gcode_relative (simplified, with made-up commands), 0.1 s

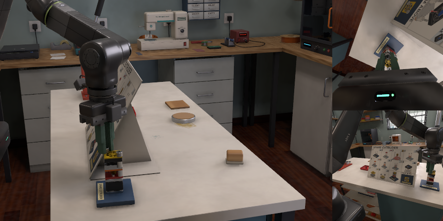R 503 -408 124, 0 0 -100, 74 68 0, 15. Base. Camera 503 -1414 519, 14 95 -29, 99 -15 -2

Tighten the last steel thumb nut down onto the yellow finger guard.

G91 G1 X-0.3 Y0.4 Z0.1 A-0.1 B0.0 C-12.8 S7.7
